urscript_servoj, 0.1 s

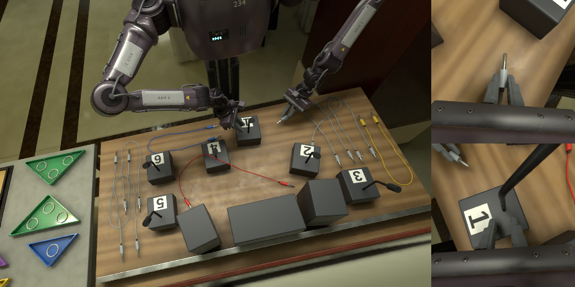R joints 78 35 -126 128 -22 -37 86, 282 7 97, 19 46 -87, 93 -37 0, 22. L joints 58 87 -122 126 -11 -10 40, 246 222 45, 19 -46 -87, -89 -45 4, 13. Torso joints 825. Base. Camera 803 -125 976, -47 1 -88, 19 98 -9
servoj([1.3648, 0.6188, -2.2039, 2.2289, -0.3887, -0.6462, 1.5088]) # right
rq_move(204) # right
servoj([1.0132, 1.5179, -2.1339, 2.1965, -0.1902, -0.1725, 0.6945]) # left
rq_move(226) # left
set_torso([0.825])
set_base([0.000, 0.000, 0.0000])

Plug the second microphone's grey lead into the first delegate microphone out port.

servoj([1.3668, 0.6151, -2.1995, 2.2233, -0.3956, -0.6395, 1.5126]) # right
servoj([0.9441, 1.5337, -2.1710, 2.3131, -0.0628, -0.2996, 0.8128]) # left
rq_move(255) # left
set_base([0.000, 0.000, 0.0002])
